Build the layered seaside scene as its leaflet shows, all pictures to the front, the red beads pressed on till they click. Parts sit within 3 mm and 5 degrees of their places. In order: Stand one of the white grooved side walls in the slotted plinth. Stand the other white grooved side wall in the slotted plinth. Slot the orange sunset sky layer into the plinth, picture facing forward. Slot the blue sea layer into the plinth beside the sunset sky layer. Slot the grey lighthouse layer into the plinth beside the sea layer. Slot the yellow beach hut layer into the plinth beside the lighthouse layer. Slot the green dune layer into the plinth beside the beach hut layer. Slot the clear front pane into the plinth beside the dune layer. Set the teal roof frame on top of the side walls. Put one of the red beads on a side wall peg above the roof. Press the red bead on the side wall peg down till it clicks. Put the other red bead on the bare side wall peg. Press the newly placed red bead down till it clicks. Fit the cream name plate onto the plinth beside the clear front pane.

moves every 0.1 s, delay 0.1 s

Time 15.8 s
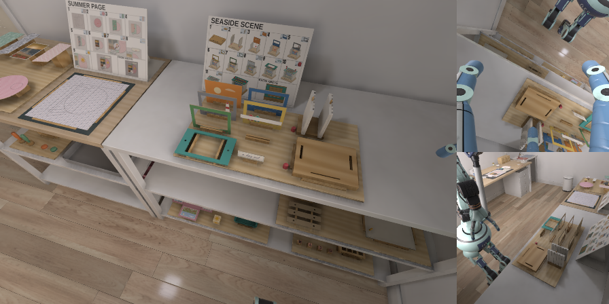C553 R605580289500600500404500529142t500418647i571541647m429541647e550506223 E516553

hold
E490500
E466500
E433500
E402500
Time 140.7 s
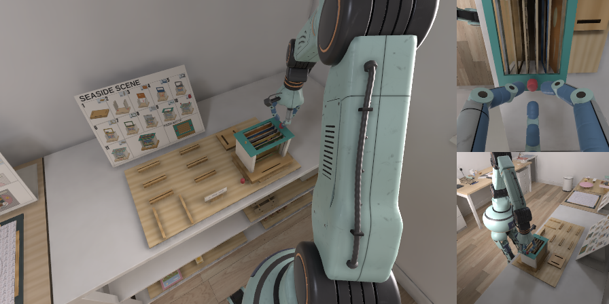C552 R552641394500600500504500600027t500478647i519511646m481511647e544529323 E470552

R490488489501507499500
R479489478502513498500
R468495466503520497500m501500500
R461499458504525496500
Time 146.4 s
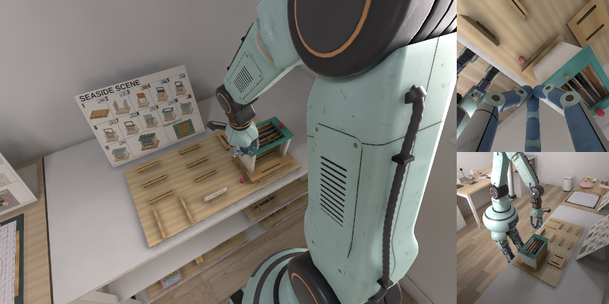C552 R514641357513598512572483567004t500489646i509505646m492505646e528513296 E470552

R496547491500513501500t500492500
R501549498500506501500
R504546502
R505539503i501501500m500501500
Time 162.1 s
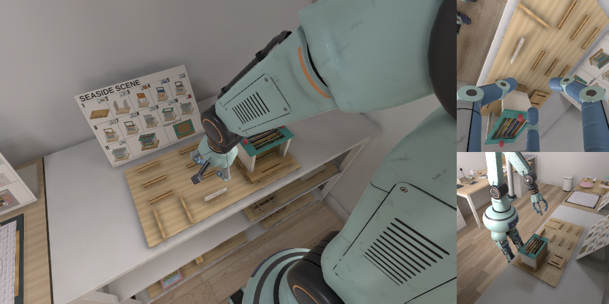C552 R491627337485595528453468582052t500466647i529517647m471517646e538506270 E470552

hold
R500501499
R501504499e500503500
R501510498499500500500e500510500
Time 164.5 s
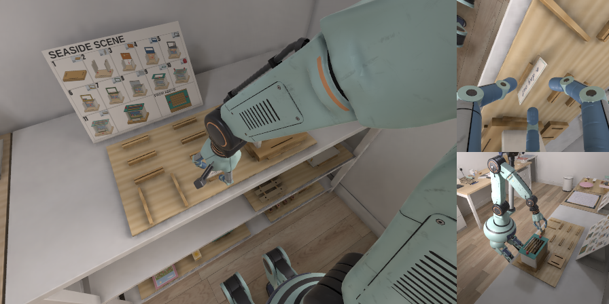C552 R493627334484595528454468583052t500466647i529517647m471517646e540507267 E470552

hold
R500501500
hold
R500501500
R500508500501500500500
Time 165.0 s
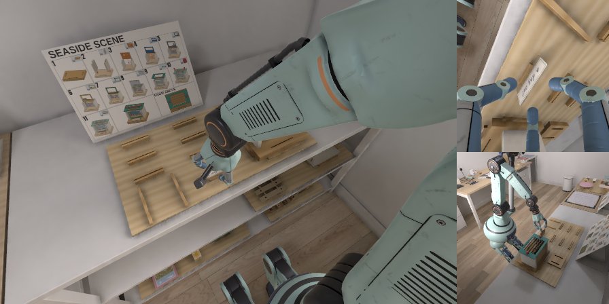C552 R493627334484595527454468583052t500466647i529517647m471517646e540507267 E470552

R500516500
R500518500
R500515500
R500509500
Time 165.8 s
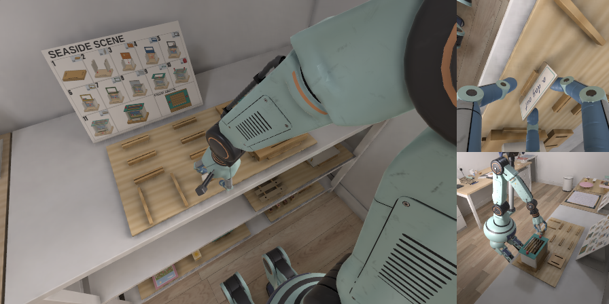C552 R493634334484595528454468582052t500466647i529517647m471517646e537508272 E470552

Rt500505502i496498501m504498501
Rt500506501i496498501
Rt500506501i496497500m504498501
Rt500507500i495497500m505497500
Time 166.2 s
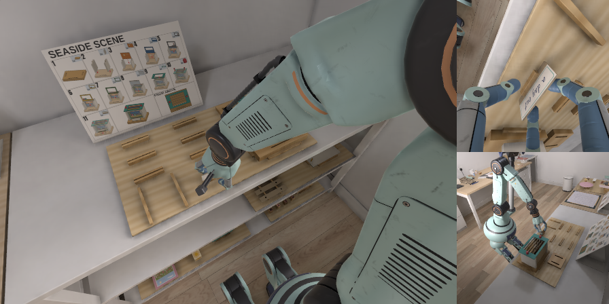C552 R493634334484595528454468582042t500472648i526515648m474515647e537508272 E470552

Rt500508500i494496500m505497500
Rt500509499i494496499m506496499
Rt500509498i494496498m506496499
Rt500510497i493494497m506495498
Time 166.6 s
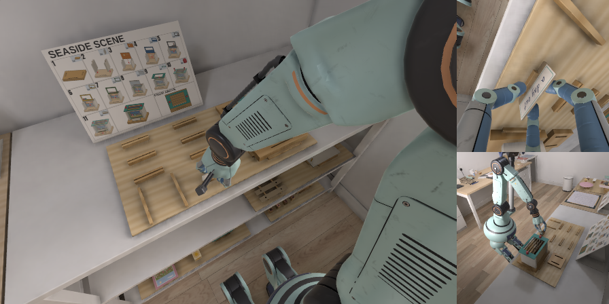C552 R493634334484595528454468582028t500482647i521512648m479512647e537508271 E470552

Rt500510497i493494497m506495498
Rt500509497i493493497m507494497
Rt500509497m506494497
Rt500509497i496494497m504494497
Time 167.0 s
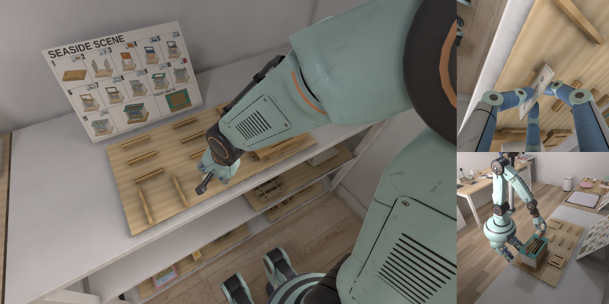C552 R493634334484595528454468582016t500492644i517511647m482511647e537508272 E470552

hold
R501501499t500509496i502500500m498500500
Rt500510495i503500500m497500500
R501498499i504499500m496499500
R500491500i503496500m496496500
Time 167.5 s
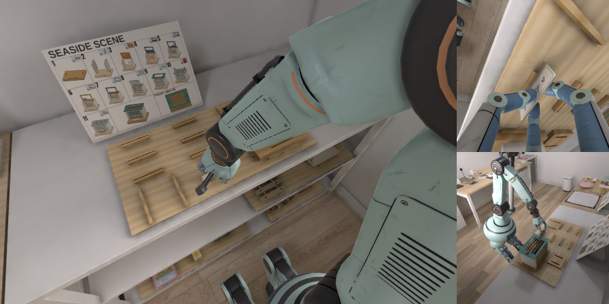C552 R493634334484595528454468582014t500497643i518512647m483512647e537508272 E470552

R501484500i502494500m497494500
R505478501i500492500m499493500
R511477504
R524484509501501498500
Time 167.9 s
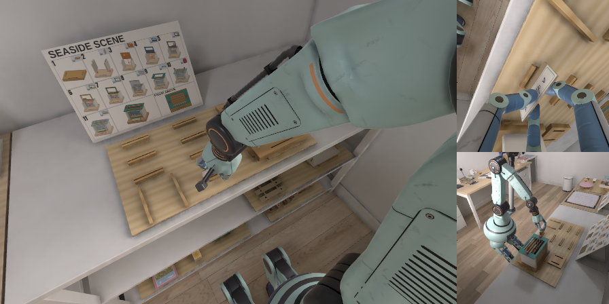C552 R494629334485595528453468582015t500499643i519513647m481513647e540507267 E470552

R537492514502501497500
R547497518502500496500
R553498521502500496500
R555499523502500496500
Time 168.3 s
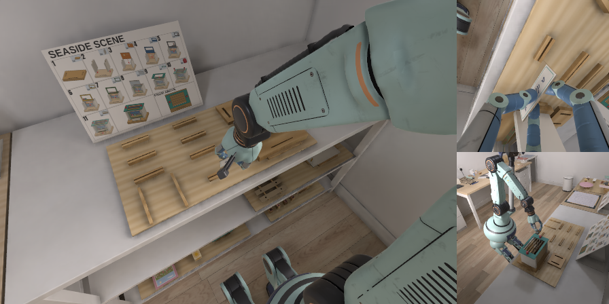C552 R509623339488594530453467582015t500499643i519512648m481513647e543506261 E470552

R555499524502501496500
R552500526
R548501527
R539501525
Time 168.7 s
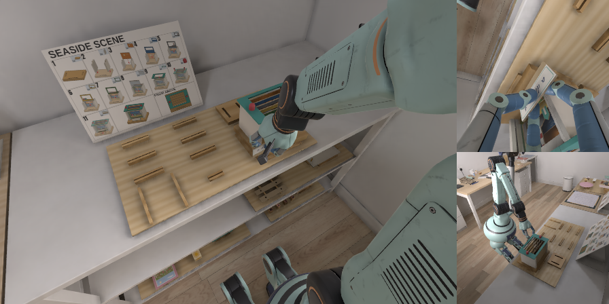C552 R532622350491594532452467581015t500499643i519512648m481513647e540506264 E470552

R530502523
R524502522
R520504520
R512508513
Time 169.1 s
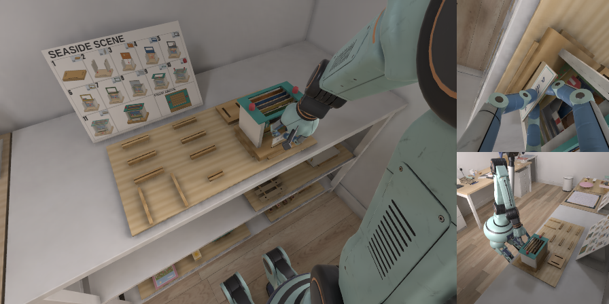C552 R545623359491594532452468582015t500499643i519512648m481513647e540508274 E470552

R506510506
R502507502
hold
hold
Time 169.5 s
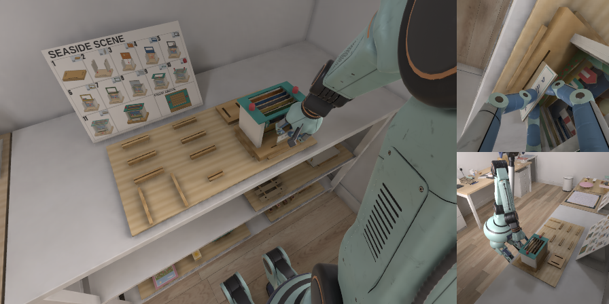C552 R550626364492594532452468582015t500499643i519512648m481513647e541510280 E470552

hold
R499501501499500500500
R498502503498500500500
hold
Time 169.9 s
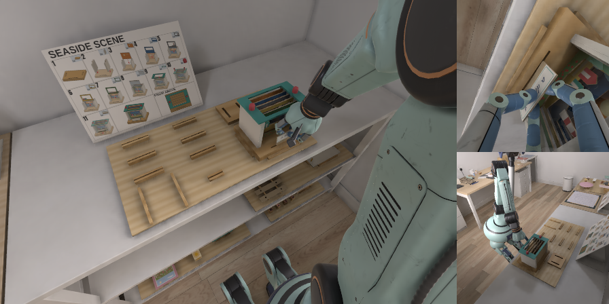C552 R550627364492595532452468582015t500499643i519512648m481513647e541510280 E470552

hold
hold
R499502500
R497504500
R496504499
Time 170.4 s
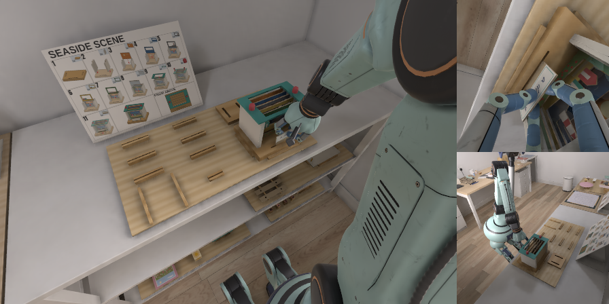C552 R549627364492595531452469582015t500499643i519512648m481513647e541510281 E470552

R496502499
R496501499
R495501498
R495501498
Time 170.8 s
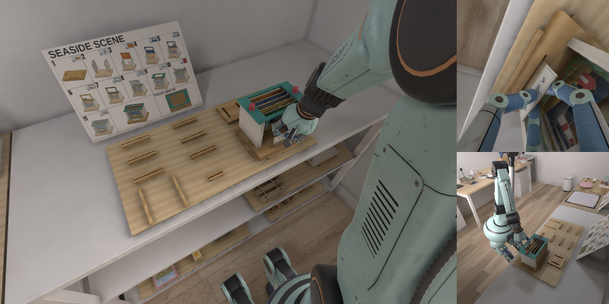C552 R548628364492595531452469582015t500499643i519512648m481513647e541510281 E470552

R496501498
R498501498
R499502498
hold
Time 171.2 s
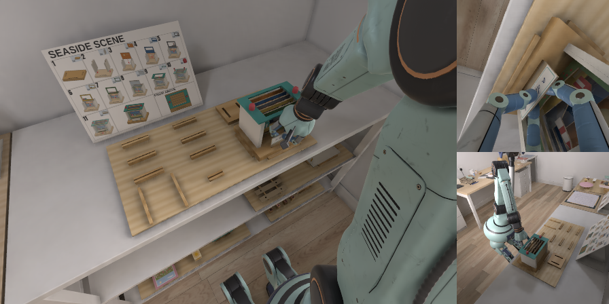C552 R546628363492595531452469582015t500499643i519512648m481513648e540510281 E470552

hold
hold
R500497500
R502495501501500499500
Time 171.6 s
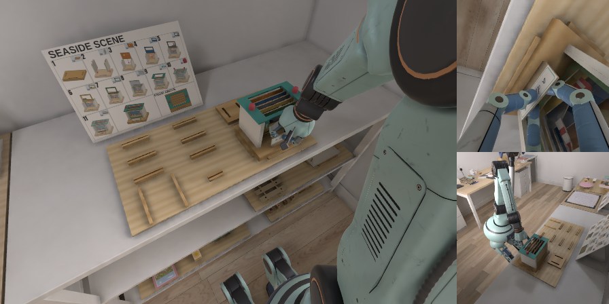C552 R546629363492595531452469582015t500499643i519512648m481513648e540510281 E470552

R505496502502500498500
R506498502502500497500
R507499502502500496500
R506499502502500497500
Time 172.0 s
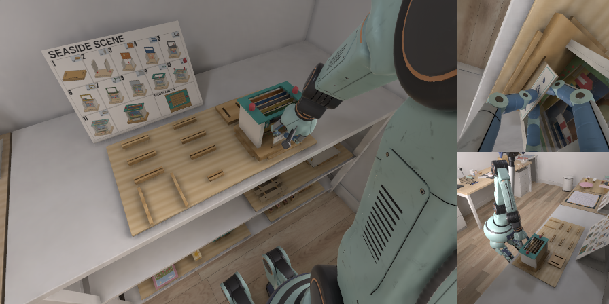C552 R548627363494594533451469582015t500499643i519512648m481513648e540510279 E470552

R504499502
R502500501500500499500
hold
hold
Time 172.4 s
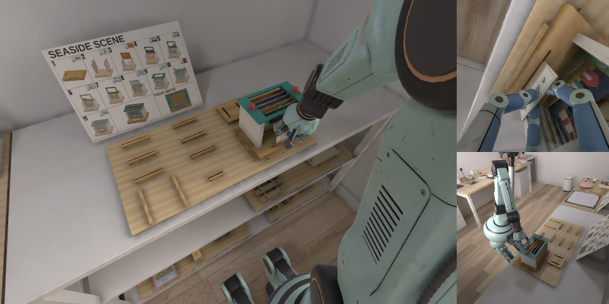C552 R549627364497594534450469581015t500499643i519512648m481513648e540510279 E470552

R499502499499500501500
R498504499499500502500
R497504499
R495502498
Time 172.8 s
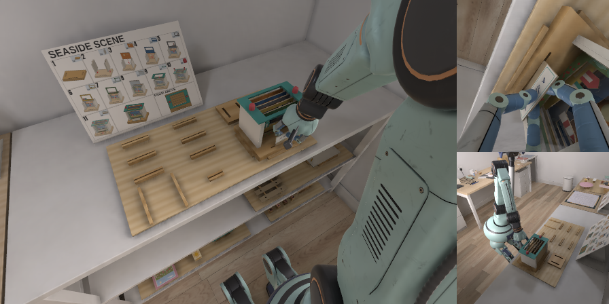C552 R549628364496594533451469581015t500499643i519512648m481513648e540510280 E470552

R494501498
R494500498
R496501498
R497502498
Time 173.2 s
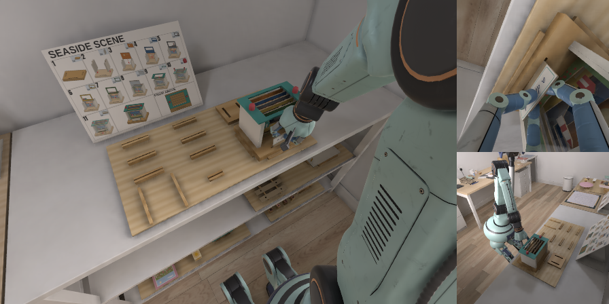C552 R547628363496594533451469581015t500499643i519512648m481513648e540510280 E470552

hold
hold
hold
R500500500499500501500
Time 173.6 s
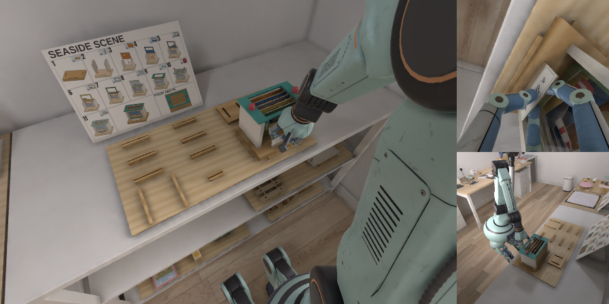C552 R546629363496594533451469581015t500499643i519512648m481513648e540510279 E470552

R500501500499500503500
R501501500500500503500
R501501500500500503500
R500501500499500503500
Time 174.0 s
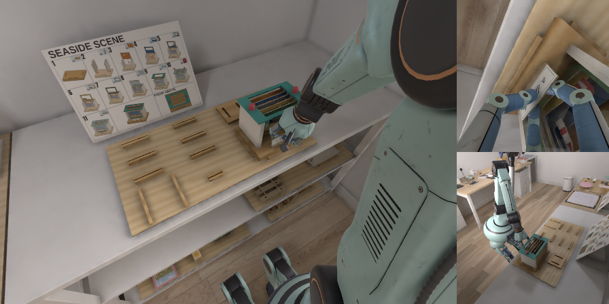C552 R546629363492594533452468581015t500499643i519512648m481513648e540510280 E470552

R500502501499500503500
R500503501499500503500
R501504500499500503500
R501506500
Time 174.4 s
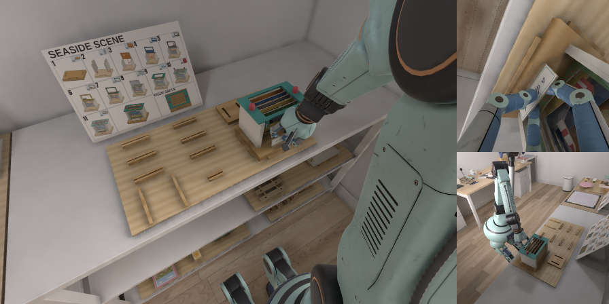C552 R546630363488594531453467582015t500499643i519512648m481513648e541510282 E470552

R500508500500500501500i499497498m502496498
Ri500496499m502494498
Ri501495498m503493497
Ri501493498m503491497
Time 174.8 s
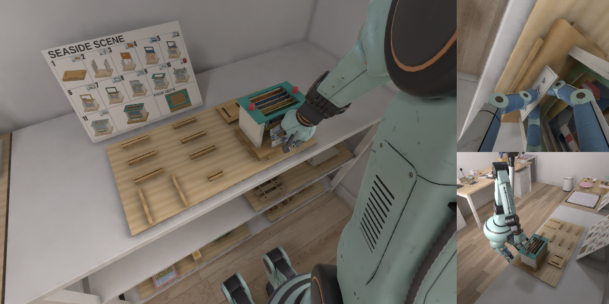C552 R546632363487594531454466582015t500499643i519513647m481513647e541511284 E470552

Ri500492498m504490497
R499501500t500505497i499495499m504494498
Rt500502499i500498500m501498500
R499501500t500499500i501501500m499501500
Rt500497500i503502500m497502500
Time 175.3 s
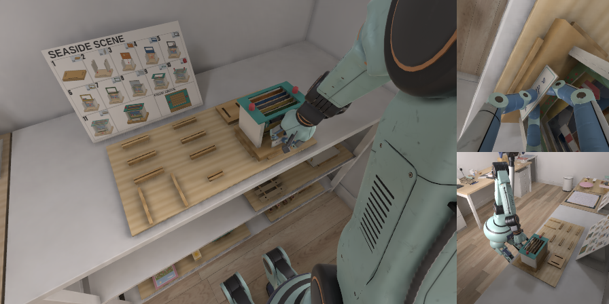C552 R546632363487594531454466582015t500499643i519513647m481513647e541511284 E470552

R500499500t500495500i505502500m495502500
R501492498t500474502i516507499m484507499
R503483496t500469502i518508499m482508499
R506475493t500472502i511505499m488505499
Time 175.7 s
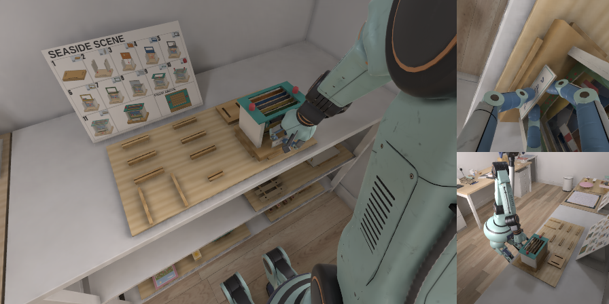C552 R546631362487594531454466582029t500491644i524516647m476516647e541511283 E470552

R510470489t500486501i502500500m498500500
R516464484t500494501
R520460482m503498500
R516467485
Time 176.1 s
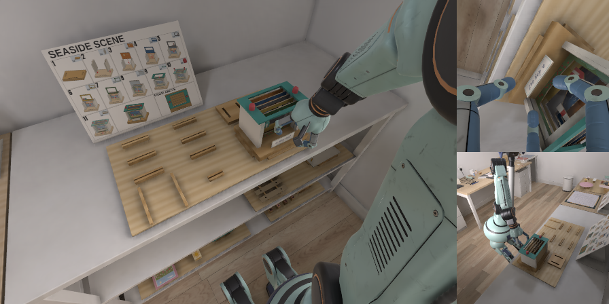C552 R551618358487594532454466582061t500463646i534520646m466520647e540507270 E470552

R511479490
R506489495
hold
hold
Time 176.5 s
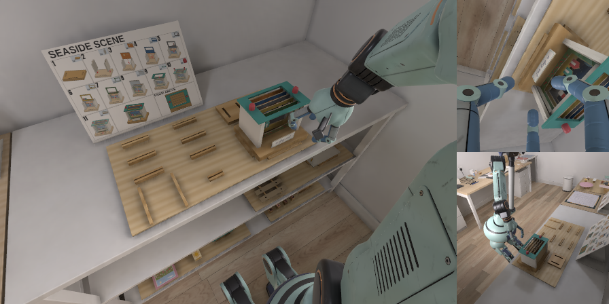C552 R556608353486594532454466582060t500463646i533519647m467519647e538506262 E470552

hold
hold
hold
hold
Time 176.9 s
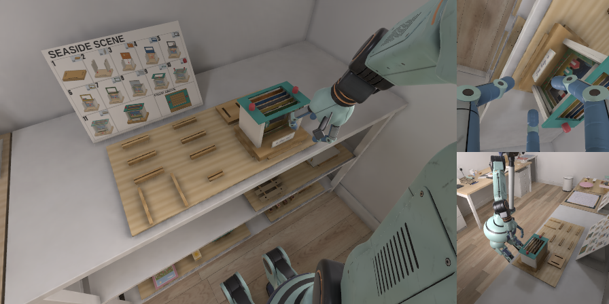C552 R556607353487594531454466582060t500463646i533519647m467519646e538506262 E470552

hold
hold
hold
hold
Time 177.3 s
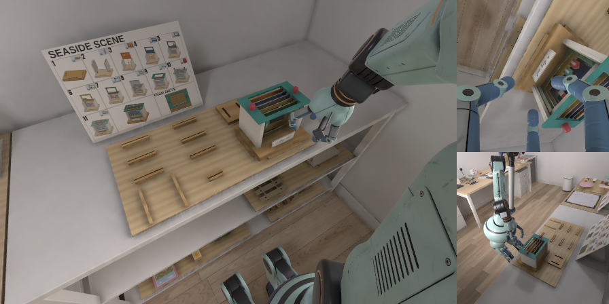C552 R556607353487594531454466582060t500463646i533519647m467519646e538506262 E470552

hold
hold
hold
hold
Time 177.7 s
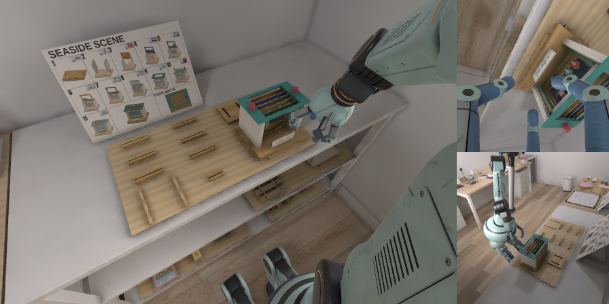C552 R556607353487594531454466582060t500463646i533519647m467519646e538506262 E470552

hold
hold
hold
hold
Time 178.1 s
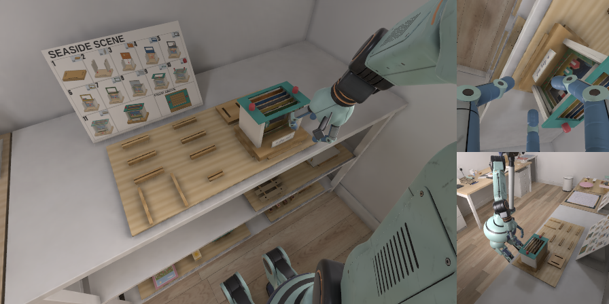C552 R556607353487594531454466582060t500463646i533519647m467519646e538506262 E470552

done
